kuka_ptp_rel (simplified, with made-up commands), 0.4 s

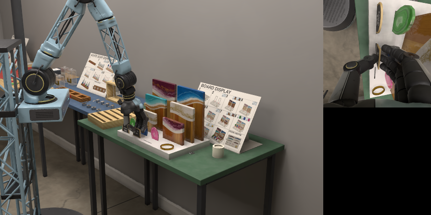R joints 9 26 2 137 40 10 -81, 531 -20 75, 16 11 -98, 81 55 20, 0, tips 0 -8 175, 30 20 178, 0 14 177, -30 20 178. Torso joints 528. Base. Camera 459 -2060 812, 10 95 -29, 99 -10 0

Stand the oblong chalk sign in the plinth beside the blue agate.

PTP_REL {A1 0.98, A2 -0.24, A3 0.63, A4 0.59, A5 0.13, A6 -0.35, A7 -0.61}
